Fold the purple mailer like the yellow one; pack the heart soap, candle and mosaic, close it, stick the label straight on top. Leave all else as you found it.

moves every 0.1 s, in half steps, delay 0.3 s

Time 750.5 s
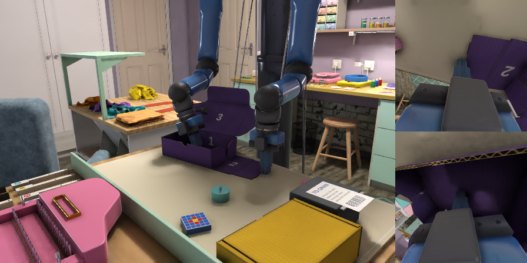C516 R500602519529593476428538558000e514534610 L550603476501600500423501564000e595536546

L492470511
L488468513
L484470517
L480474519
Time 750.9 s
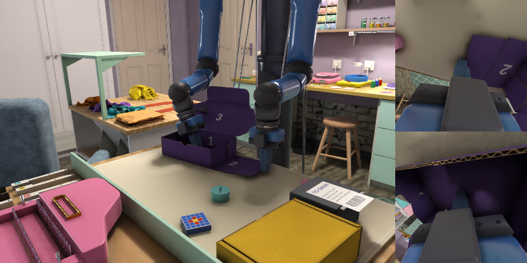C516 R500602519529593476428537558000e514534610 L550600476500600500423501564000e595536547

L479478520
L480484519
L498502505
L517524489
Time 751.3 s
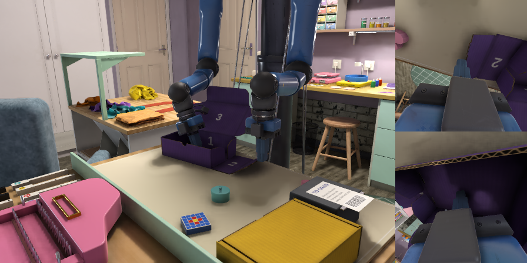C516 R499602519529593477428537559000e514534610 L547593478501600499423501564000e595536547

L528540479
L528548479
L520548486
L511544495
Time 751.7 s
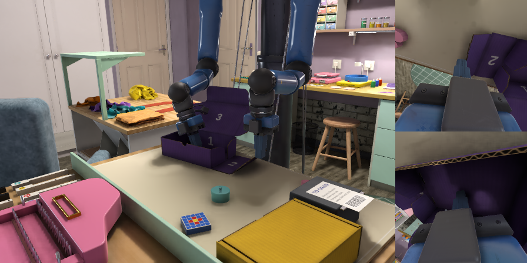C516 R499602519529593476428537558000e514534610 L547592478500600500423501564000e595536547

L504526500
hold
hold
L496502506
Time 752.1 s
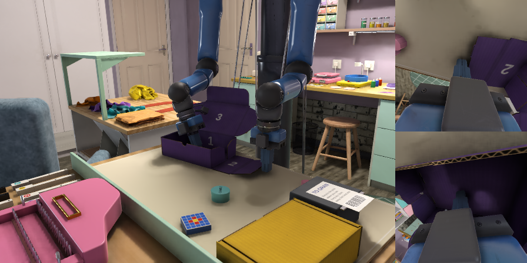C516 R499602519529593476428538558000e514534610 L550601475500600500423500564000e595536546

L489500510
L487486511504500504500
L487472511507500510500
L485466514513500516500
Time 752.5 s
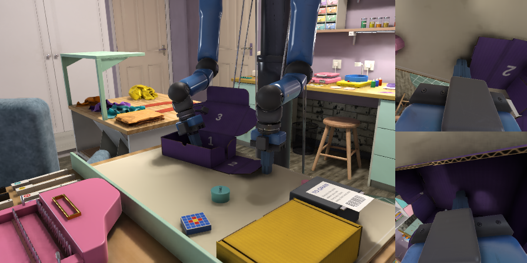C516 R499602519529593476428538558000e514534610 L550603476500600500423500564000e596536546

L479466520518500522500
L472474525522500525500
L468484530522500527500
L466494530522500525500
